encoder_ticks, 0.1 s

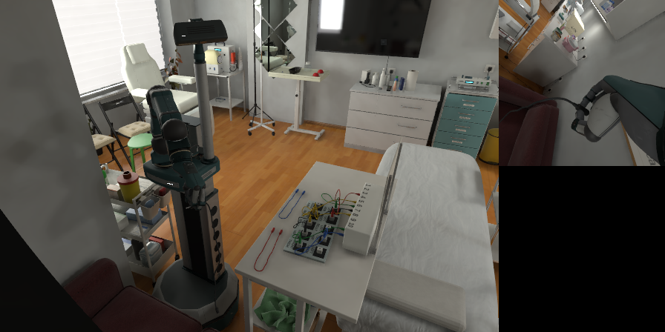R joints -53 29 67 37 -19, 482 557 1355, 28 4 -96, 37 92 14, 2, tips 18 34 106, 19 57 107, 6 45 62. Torso joints 779. Base. Camera 1021 1097 1915, -73 -47 -49, -53 85 -3
1449,2376,2813,2468,1827,2,18,34,106,19,57,107,6,45,62,779,0,0,2048

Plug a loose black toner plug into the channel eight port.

1449,2375,2828,2454,1827,0,18,40,104,19,52,104,6,45,62,796,0,0,2048
